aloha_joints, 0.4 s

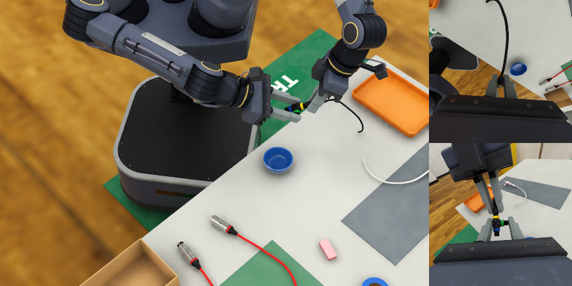R joints -23 83 48 54 -10 36 -57, 438 382 120, -17 87 -47, 98 14 -12, 35. L joints 41 20 8 83 3 73 56, 423 423 129, 11 -38 -92, 99 4 10, 14. Torso joints 430. Camera 1423 428 1284, -59 -14 -79, -18 98 -4
[0.723, 0.357, 0.148, 1.454, 0.045, 1.270, 0.974, 0.13, -0.404, 1.442, 0.838, 0.945, -0.179, 0.636, -0.997, 0.32, 0.430]

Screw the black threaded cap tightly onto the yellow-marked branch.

[1.049, 0.236, 0.272, 1.745, 0.570, 0.943, -0.008, 0.00, -0.408, 1.438, 0.833, 0.948, -0.180, 0.624, -0.989, 0.17, 0.430]
